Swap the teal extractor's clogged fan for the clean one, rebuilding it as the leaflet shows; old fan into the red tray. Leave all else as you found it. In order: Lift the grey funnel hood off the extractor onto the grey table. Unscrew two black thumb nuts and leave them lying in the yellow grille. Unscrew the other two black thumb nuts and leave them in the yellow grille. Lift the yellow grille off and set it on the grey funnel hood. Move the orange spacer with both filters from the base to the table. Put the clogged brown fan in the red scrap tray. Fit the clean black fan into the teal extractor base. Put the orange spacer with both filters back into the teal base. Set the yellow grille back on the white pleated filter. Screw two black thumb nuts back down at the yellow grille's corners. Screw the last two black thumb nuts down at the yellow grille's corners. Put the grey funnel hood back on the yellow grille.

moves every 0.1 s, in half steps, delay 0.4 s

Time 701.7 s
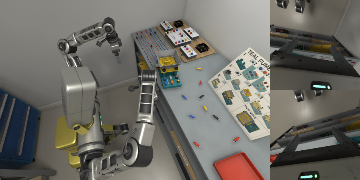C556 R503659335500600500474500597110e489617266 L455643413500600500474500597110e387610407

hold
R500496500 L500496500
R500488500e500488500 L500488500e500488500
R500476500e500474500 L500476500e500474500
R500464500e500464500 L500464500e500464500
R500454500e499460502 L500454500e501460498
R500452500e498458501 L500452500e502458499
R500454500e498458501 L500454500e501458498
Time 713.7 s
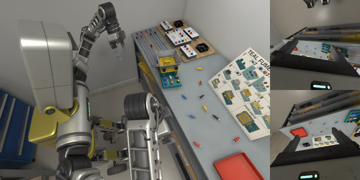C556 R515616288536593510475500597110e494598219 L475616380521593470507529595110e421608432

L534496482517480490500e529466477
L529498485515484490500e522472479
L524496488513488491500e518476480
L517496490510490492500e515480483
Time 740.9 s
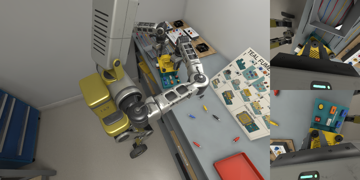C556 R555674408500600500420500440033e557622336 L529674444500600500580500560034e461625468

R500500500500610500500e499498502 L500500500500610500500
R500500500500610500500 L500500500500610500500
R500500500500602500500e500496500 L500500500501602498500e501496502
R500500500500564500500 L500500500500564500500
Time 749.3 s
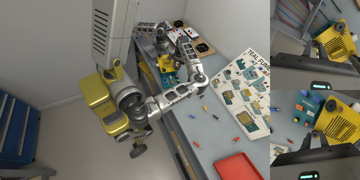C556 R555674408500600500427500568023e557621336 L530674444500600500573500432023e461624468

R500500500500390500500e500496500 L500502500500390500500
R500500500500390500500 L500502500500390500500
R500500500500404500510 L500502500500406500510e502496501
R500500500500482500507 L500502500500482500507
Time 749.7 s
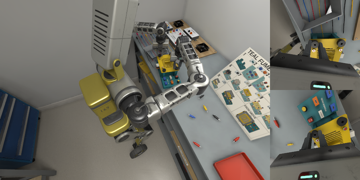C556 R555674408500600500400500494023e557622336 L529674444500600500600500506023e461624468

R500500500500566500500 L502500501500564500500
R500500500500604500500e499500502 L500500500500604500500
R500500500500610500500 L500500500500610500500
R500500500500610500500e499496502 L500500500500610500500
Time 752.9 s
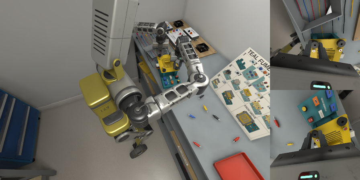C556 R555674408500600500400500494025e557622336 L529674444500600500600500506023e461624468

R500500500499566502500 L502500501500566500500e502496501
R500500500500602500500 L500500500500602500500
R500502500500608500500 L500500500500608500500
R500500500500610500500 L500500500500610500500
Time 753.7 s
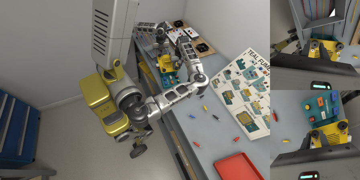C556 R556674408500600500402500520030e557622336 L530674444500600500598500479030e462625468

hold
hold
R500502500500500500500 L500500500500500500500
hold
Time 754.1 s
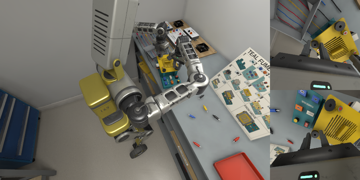C556 R555674408500600500437500578030e557621336 L530674444500600500562500422030e462624468

R500500500502492501470 L500500500500492500470
R500498500502454501500 L500500500500454500500
R500498500500412500500 L500500500500412500500e499498502
R500498500500394500500e499496502 L500500500500394500500
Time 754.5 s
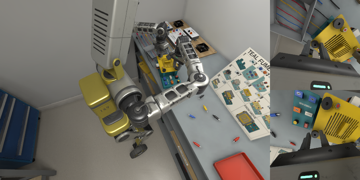C556 R555674408500600500439500579030e557621336 L530674444500600500561500421030e462624468

R500500500500390500500 L500500500500390500500
R500500500500390500500 L500500500500390500500
R500500500500390500500 L500500500500390500500e499498502
R500500500500390500500 L500500500500390500500
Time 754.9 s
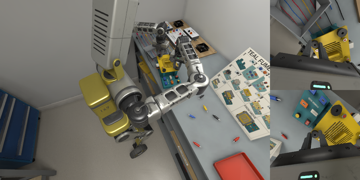C556 R555674408500600500406500535025e557622336 L529674444500600500593500465023e461624468

R500500500500406500510e499494502 L502500501500406500510
R500500500500482500505 L502500501500482500507
R500500500500564500500 L502500501500564500500
R501500498500602500500 L500502500500602500500e499496502
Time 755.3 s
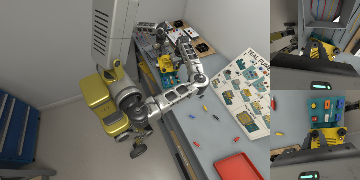C556 R555674408500600500411500454025e557622336 L529674444500600500589500546023e461624468

R500500500500610500500 L500500500500610500500
R500500500500610500500 L500498500500610500500
R500500500500610500500e499494504 L500500500500610500500
R500500500500610500500 L500500500500610500500
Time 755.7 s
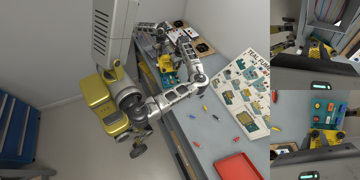C556 R555674408500600500402500479030e557622335 L530674444500600500598500521030e462624468

R500500500500596500470 L498500499500596500470e498498501
R500500500500518500500 L500502500500518500500
R500500500500434500500 L500500500500434500500
R500500500500396500500 L500500500500396500500e499498502
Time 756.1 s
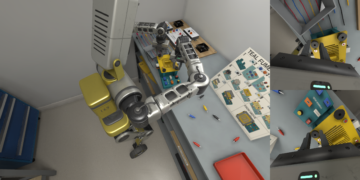C556 R556674408501600500419500558030e557621336 L530674444500600500581500442030e462625468

R500500500500390500500 L500500500500390500500
R500500500500390500500e500494500 L500500500500390500500
R500500500500390500500 L500500500500390500500
R500500500500390500500 L500500500500390500500e502498501
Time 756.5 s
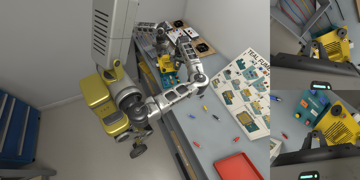C556 R555674408500600500406500535023e557622336 L530674444500600500594500465024e462624468

R500500500500406500510 L502502501500406500510
R500500500500482500507 L502502501500482500506
R500500500500566500500 L500500500500564500500
R500500500500604500500e499496502 L500498500500604500500e499496502
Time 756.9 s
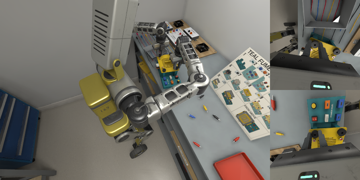C556 R555674408500600501411500454023e557621335 L529674444500600500589500546024e461624468

R500500500500610500500 L500500500500610500500
R500500500500610500500 L500500500500610500500
R500500500499610502500e499498504 L500500500500610500500
R500500500500610500500 L500500500500610500500
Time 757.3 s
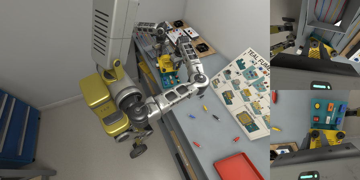C556 R555674408500600500402500479030e557622335 L530674444500600500598500521030e461624468

R500500500500594500470 L500500500500594500470e498496501
R500500500500516500500 L500502500500518500500
R500500500500434500500 L500500500500436500500
R500500500500398500500e500496500 L500500500501396498500
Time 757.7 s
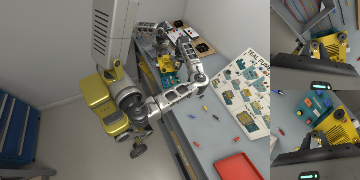C556 R555674408500600500419500559030e557621336 L530674444500600500581500441030e462625468

R500500500500390500500 L500500500500390500500e499496502
R500500500500390500500 L500500500500390500500
R500500500500390500500 L500500500500390500500
R500500500500390500500 L500500500500390500500
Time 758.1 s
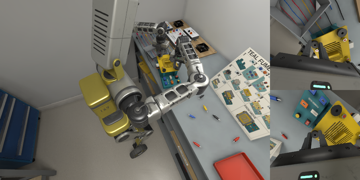C556 R555674408500600500406500535024e557621336 L530674444500600500594500465025e461624468

R500500500500406500510 L502500501500406500510e502498501
R500500500500482500507 L502502501500482500505
R500500500500564500500e499496502 L501500498500564500500
R500500500500602500500 L501500498500602500500
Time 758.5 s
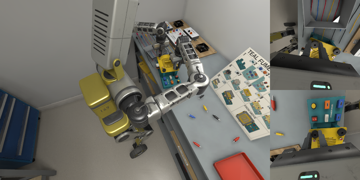C556 R555674408500600500411500454024e557622336 L529674444500600500589500546025e461624468

R500500500500610500500 L500500500500610500500
R500500500500610500500e499496502 L500500500500610500500e499496502
R500500500500610500500 L500500500500610500500
R500500500500610500500 L500500500500610500500
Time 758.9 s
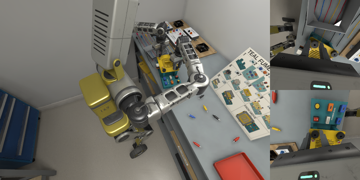C556 R555674408500600500402500479031e557622336 L530674444500600500598500521030e462624468

R500502500500602500500e499498502 L500500500500602500500
R502500501500564500500 L500500500500564500500
hold
R500500500500504500500 L500500500500504500500
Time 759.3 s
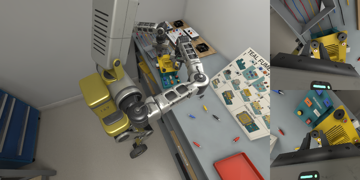C556 R555674408500600500419500558031e557622336 L530674444500600500581500442030e462624468

hold
hold
hold
hold
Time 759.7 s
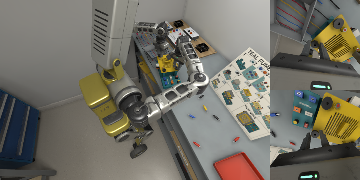C556 R556674408500600500439500579031e557621336 L530674444500600500561500421030e462624468

hold
R500500500500454500470 L500500500500452500470
R500500500500406500500 L500500500500406500500e499498502
R500500500500390500500 L500500500500392500500
R500500500500390500500e500496500 L500502500500392500500
R500500500500390500500 L500502500500390500500
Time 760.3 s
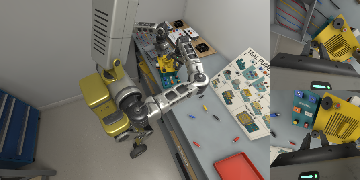C556 R556674408500600500428500570025e557621336 L530674444500600500572500431024e462624468

R501500498500390500500 L500502500500390500500e502498501
R501500498500390500500 L500502500500390500500
R501500498500406500510 L502502501500404500510
R500500500500484500506 L502502501500482500506
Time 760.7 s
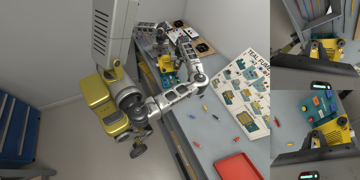C556 R555674408500600500400500494024e557621336 L529674444500600500600500506024e461624468

R500500500500566500500e499494502 L500500500500566500500e499496502
R500500500500602500500 L498500499500602500500
R500500500500608500500 L500498500500608500500
R500500500500610500500e499500502 L500500500500610500500
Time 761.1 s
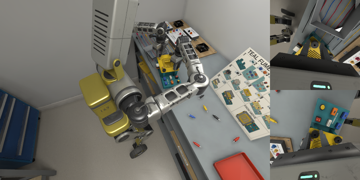C556 R556674408500600500417500444032e557622335 L530674444500600500583500556030e462625468

R500500500500610500500 L501500498500610500500
R500500500500608500500e499496502 L500500500500610500500
R500500500500594500470 L500500500500594500470
R499500502500518500500 L500500500501516498500
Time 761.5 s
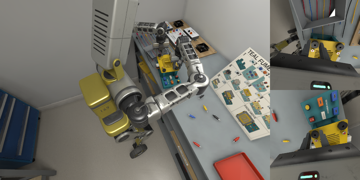C556 R555674408500600500402500520030e557622336 L530674444500600500598500480030e462624468

R498500499500434500500 L500502500500436500500
R498500499500396500500e501498498 L500502500500398500500e499496502
R500502500499390502500 L500502500500390500500
R500502500499390502500 L500502500500388500500
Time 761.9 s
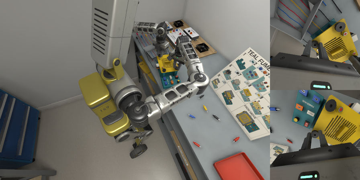C556 R555674408500600500426501567025e557621336 L530674444500600500574500433024e462624468

R498502499500390500500e501496498 L500502500500388500500
R498502499500390500500 L500502500500390500500e499498502
R500502500499404502510 L500502500500406500510
R500502500500482500505 L502502501500482500507
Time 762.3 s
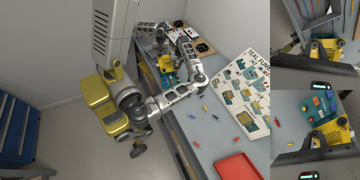C556 R555674408500600500400500494025e557622336 L529674444500600500600500506024e462624468

R500500500500566500500 L502500501500564500500
R500498500500604500500 L501498498500604500500e498498501
R500500500500610500500 L501500498500610500500
R500500500500610500500 L500500500500610500500
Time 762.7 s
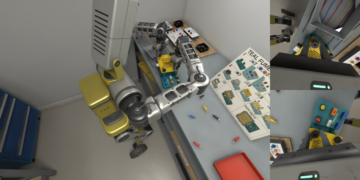C556 R555674408500600500418500443030e557621336 L529674444500600500582500557031e462624468

R500500500500610500500e499496502 L500500500500610500500e497498503
R500500500500610500500 L500500500500610500500
R500500500500594500470 L500500500500594500470
R500500500500516500500 L500500500500518500500
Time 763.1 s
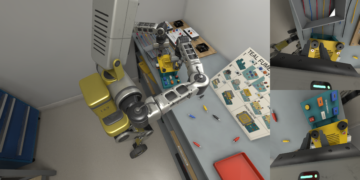C556 R555674408500600500402500520030e557622336 L530674444500600500598500480031e462624468

R499500502500434500500e499498502 L500500500500436500500e497498503
R499500502500398500500 L500500500500396500500
R499500502500390500500 L500500500500390500500
R499500502500388500500e499498502 L500500500500390500500e499498502
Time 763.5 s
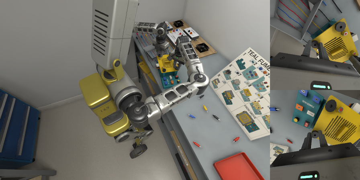C556 R555674408500600500426500567024e557622336 L529674444500600500574500432025e462624468

R499500502500388500500 L500500500500390500500
R499500502500390500500 L500500500500390500500
R499500502500404500510 L500500500500406500510e499496502
R498500501500482500506 L500500500500482500505
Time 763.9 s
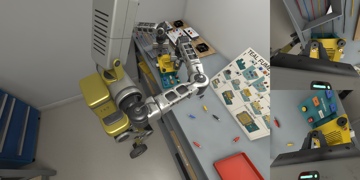C556 R555674408500600500400500494024e557622336 L529674444500600500600500506025e462624468

R500500500500564500500e499494502 L500500500500564500500
R500500500500602500500 L500500500500602500500
R500500500500610500500 L500500500500610500500
R500500500500610500500 L500500500500610500500e498498501
